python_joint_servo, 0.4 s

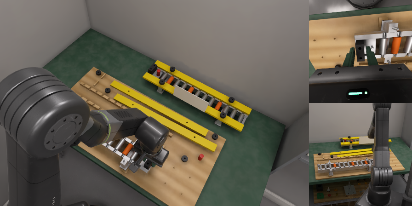R joints 56 35 104 0 41 -8, 229 -373 80, 0 0 -100, 74 67 0, 29. Torso joints 445. Base. Camera -32 -258 905, 51 -21 -84, -28 -96 6
arm.servo_j([0.982, 0.603, 1.819, -0.004, 0.720, -0.147])
arm.gripper.move(0.029)
torso.move(0.445)
base.move(0.000, 0.000, 0.000)

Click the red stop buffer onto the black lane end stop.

arm.servo_j([1.008, 0.545, 1.748, -0.003, 0.849, -0.284])
